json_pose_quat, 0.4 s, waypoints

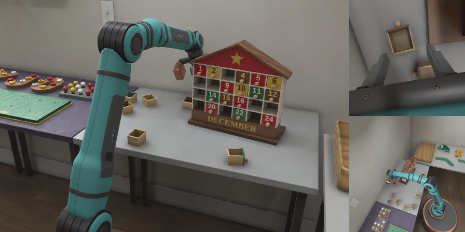R 862 -15 98, 4 -33 -94, -99 -15 1, 67. Base. Camera -515 -685 671, 77 47 -43, 52 -85 1
{"arm": {"position": [0.862, -0.015, 0.098], "rotation": [0.114, 0.748, -0.641, 0.127], "gripper": 0.067}, "base": [0.000, 0.000, 0.000]}

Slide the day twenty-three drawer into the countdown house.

{"arm": {"position": [0.872, -0.019, 0.082], "rotation": [0.120, 0.762, -0.619, 0.146]}}
